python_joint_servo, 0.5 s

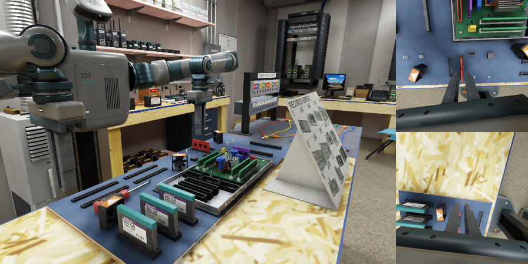R joints 87 58 -76 120 -86 100 -30, 508 -305 108, 0 0 -100, -100 -5 0, 13. L joints 107 55 -102 138 98 -84 -89, 418 246 95, 1 0 -100, 17 -99 0, 16. Torso joints 635. Camera 993 -475 325, -61 75 -24, 78 63 0
right.servo_j([1.516, 1.008, -1.326, 2.103, -1.494, 1.754, -0.523])
right.gripper.move(0.013)
left.servo_j([1.873, 0.966, -1.781, 2.410, 1.705, -1.467, -1.550])
left.gripper.move(0.016)
torso.move(0.635)

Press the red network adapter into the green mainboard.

left.servo_j([1.881, 0.968, -1.790, 2.411, 1.715, -1.464, -1.666])
